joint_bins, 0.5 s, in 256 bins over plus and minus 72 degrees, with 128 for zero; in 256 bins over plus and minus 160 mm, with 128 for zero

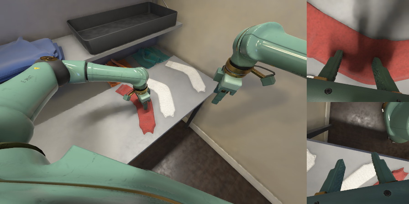R joints 96 34 -87 101 127 -113 22, 478 -137 215, 0 0 -100, -99 13 0, 50. L joints 79 38 -98 95 99 -86 42, 471 190 25, -1 -1 -100, 68 74 -1, 55. Torso joints 335. Base. Head 17 54. Camera 137 22 561, 55 17 -81, 30 -95 0

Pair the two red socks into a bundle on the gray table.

128 128 128 128 128 128 128 116 125 127 128 125 126 130 126 128 128 128 128 128 128 128
